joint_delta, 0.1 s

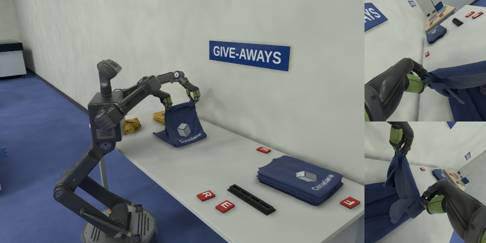R joints 122 -18 -92 88 81 -107 123, 383 149 247, 19 -7 -98, 90 -37 21, 0, tips 17 48 121, 21 62 126, 3 56 125, -13 52 122, -27 54 109. L joints 98 58 -80 85 109 -60 -20, 571 252 251, 14 -16 -98, -68 70 -21, 0, tips 17 -46 121, 22 -62 126, 5 -61 125, -12 -54 122, -27 -56 109. Torso joints 349. Base. Camera 333 -1755 828, 7 94 -34, 100 -9 -3

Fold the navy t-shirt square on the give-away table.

R497513497510496503497500t505533478i498470486m502489494r500500500l500500500 L500486499491494503506499t505466478i498527488m500513494r500499500l500500500 B497505501
